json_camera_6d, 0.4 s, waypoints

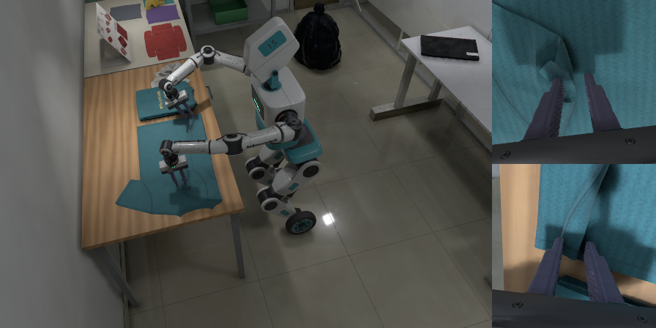R -332 -281 2328, 38 54 75, -89 43 14, 30. L -328 93 2004, 12 64 76, -96 27 -8, 30. Base. Camera 1580, -5 -66 -75
{"right": {"position": [-0.332, -0.281, 2.328], "rotation": [0.248, 0.726, -0.641, -0.893, 0.428, 0.139], "gripper": 0.030}, "left": {"position": [-0.328, 0.093, 2.004], "rotation": [0.254, 0.720, -0.646, -0.960, 0.267, -0.080], "gripper": 0.030}, "base": [0.000, 0.000, 0.000]}

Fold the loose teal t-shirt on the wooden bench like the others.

{"right": {"position": [-0.391, -0.267, 2.322], "rotation": [0.246, 0.727, -0.641, -0.967, 0.232, -0.108], "gripper": 0.035}, "left": {"position": [-0.385, 0.103, 1.997], "rotation": [0.258, 0.722, -0.642, -0.961, 0.122, -0.250], "gripper": 0.035}, "base": [0.000, 0.000, 0.000]}
